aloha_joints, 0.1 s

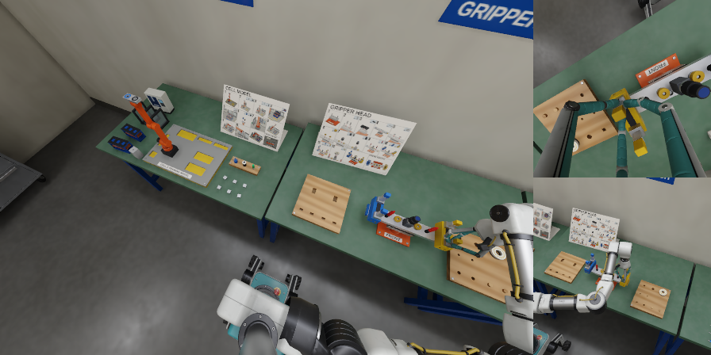R joints 116 74 -101 88 95 -100 -17, 536 -582 168, -1 -1 -100, 85 52 -2, 9, tips 0 -13 198, 8 4 197, -9 5 198. Torso joints 287. Base. Camera 108 20 973, 43 20 -88, 41 -91 0
[2.030, 1.294, -1.763, 1.539, 1.651, -1.751, -0.305, 0.05, 0.000, -0.013, 0.198, 0.008, 0.004, 0.197, -0.009, 0.005, 0.198, 0.287, 0.000, 0.000, 0.000]

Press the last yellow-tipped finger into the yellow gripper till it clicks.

[2.028, 1.289, -1.762, 1.526, 1.656, -1.758, -0.313, 0.13, -0.001, 0.010, 0.189, -0.018, -0.010, 0.184, 0.020, -0.011, 0.184, 0.286, 0.000, 0.000, 0.000]
